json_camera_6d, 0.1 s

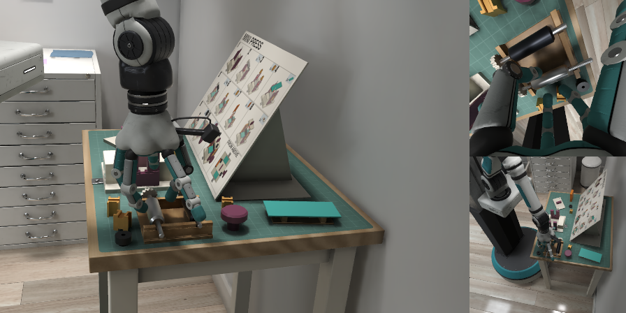R -133 66 818, -1 93 37, -90 15 -40, 40, tips 0 -28 146, 113 -37 129, 16 22 147, -16 22 146, -109 -35 133. Base. Camera 411, 7 -93 -35
{"arm": {"position": [-0.133, 0.066, 0.818], "rotation": [0.431, 0.339, -0.836, -0.902, 0.152, -0.403], "gripper": 0.040, "thumb": [0.000, -0.028, 0.146], "index": [0.113, -0.037, 0.129], "middle": [0.016, 0.022, 0.147], "ring": [-0.016, 0.022, 0.146], "little": [-0.109, -0.035, 0.133]}, "base": [0.000, 0.000, 0.000]}

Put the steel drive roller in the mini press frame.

{"arm": {"position": [-0.135, 0.081, 0.824], "rotation": [0.435, 0.339, -0.834, -0.901, 0.153, -0.407], "gripper": 0.040, "thumb": [0.000, -0.028, 0.147], "index": [0.113, -0.036, 0.129], "middle": [0.016, 0.023, 0.147], "ring": [-0.016, 0.023, 0.147], "little": [-0.113, -0.036, 0.129]}, "base": [0.000, 0.000, 0.000]}
